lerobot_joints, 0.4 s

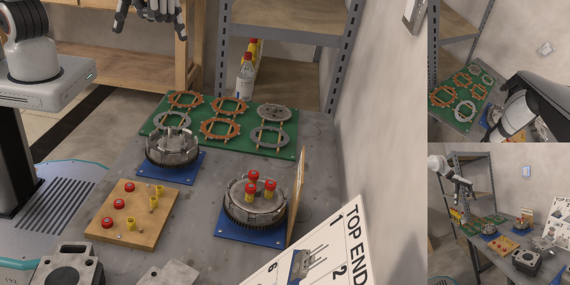R joints 33 -10 109 9 60 -59, 520 -188 1093, 0 0 -100, 100 0 0, 97, tips 21 -16 175, 22 143 178, 9 62 113, -15 57 99, -31 53 98. Torso joints 436. Camera 804 -1033 1374, -12 82 -56, 98 17 5
{"j1.pos": 32.7, "j2.pos": -10.1, "j3.pos": 109.3, "j4.pos": 8.6, "j5.pos": 59.7, "j6.pos": -59.1, "grip.pos": 71, "thumb_x.pos": 21.4, "thumb_y.pos": -15.7, "thumb_z.pos": 175.2, "index_x.pos": 21.8, "index_y.pos": 143.3, "index_z.pos": 177.9, "middle_x.pos": 8.6, "middle_y.pos": 62.0, "middle_z.pos": 113.0, "ring_x.pos": -14.8, "ring_y.pos": 56.8, "ring_z.pos": 99.1, "little_x.pos": -30.5, "little_y.pos": 53.0, "little_z.pos": 98.1, "t1.pos": 435.8}

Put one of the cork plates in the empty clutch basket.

{"j1.pos": 32.0, "j2.pos": -10.1, "j3.pos": 109.4, "j4.pos": 8.9, "j5.pos": 60.1, "j6.pos": -60.2, "grip.pos": 70, "thumb_x.pos": 21.3, "thumb_y.pos": -12.1, "thumb_z.pos": 176.2, "index_x.pos": 21.8, "index_y.pos": 140.7, "index_z.pos": 178.4, "middle_x.pos": 8.6, "middle_y.pos": 61.7, "middle_z.pos": 105.0, "ring_x.pos": -13.9, "ring_y.pos": 56.9, "ring_z.pos": 93.2, "little_x.pos": -29.8, "little_y.pos": 55.6, "little_z.pos": 85.1, "t1.pos": 435.8}
